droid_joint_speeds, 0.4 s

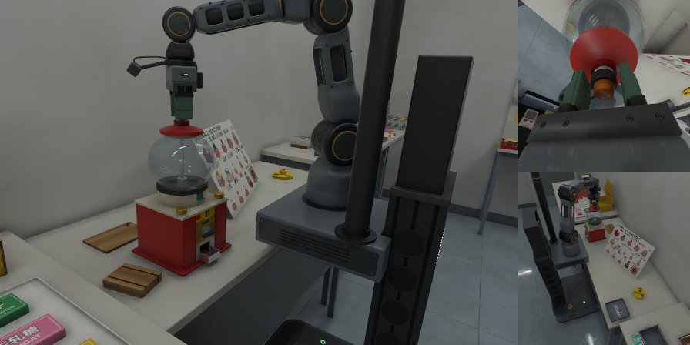R joints -43 6 100 0 75 168, 352 274 363, -1 0 -100, 82 -58 -1, 44. Torso joints 475. Base. Camera -221 855 464, 50 -82 -29, -85 -53 5

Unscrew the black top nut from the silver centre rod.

[0.00, 0.00, 0.00, 0.00, 0.00, -0.02, 0.99, 0.000, 0.000, 0.000, 0.000]
